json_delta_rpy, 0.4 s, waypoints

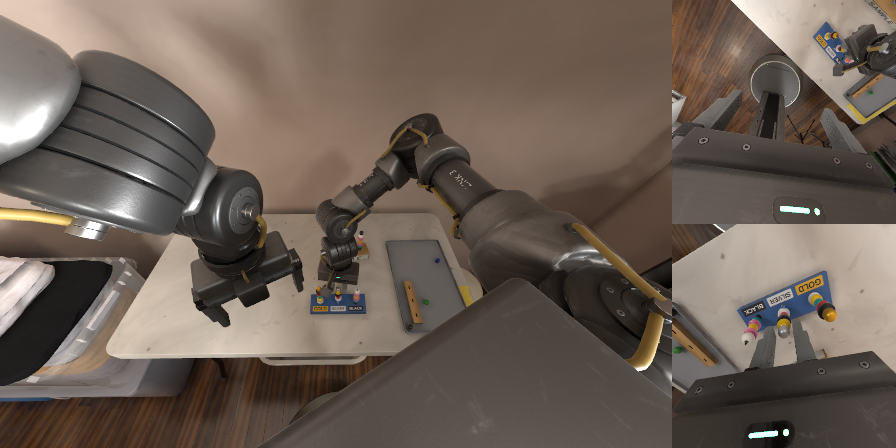R 414 -203 127, 0 0 -100, 60 80 0, 25. L 317 -10 430, 0 0 -100, 0 -100 0, 110. Base. Camera 120 -38 780, 60 -32 -73, -47 -88 0

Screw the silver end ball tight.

{"right": {"position": {"x": -0.1, "y": -0.2, "z": -0.5}, "rotation": {"roll": 0.0, "pitch": 0.0, "yaw": 0.1}, "grip": 0.00}, "left": {"position": {"x": -0.3, "y": -0.2, "z": 0.7}}}
